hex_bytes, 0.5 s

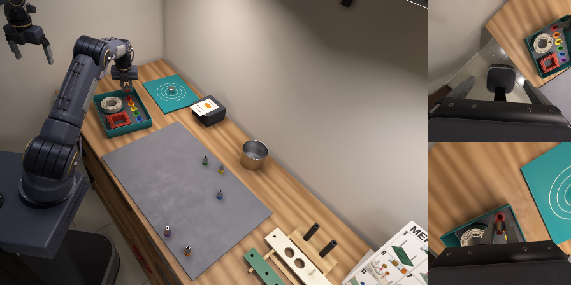R -314 860 1097, -1 100 9, 99 0 15, 23. L -597 637 942, 0 100 0, 99 0 -11, 110. Base. Camera 1791, 9 73 68, 99 -12 0

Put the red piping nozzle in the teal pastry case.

7E380B8A4800800800D44800800800800800800000800800800
